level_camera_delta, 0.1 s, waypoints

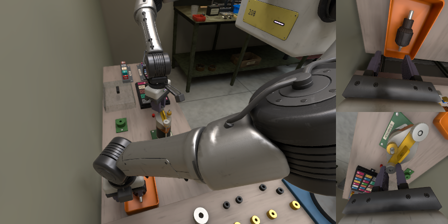R -27 423 480, 0 100 0, -52 0 -86, 21. L -100 489 183, 0 100 0, 97 0 23, 50. Base. Camera 591, 2 69 73, 100 -3 0

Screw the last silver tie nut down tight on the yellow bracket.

R510500507500608500479 L500500500501500501500 B500500500
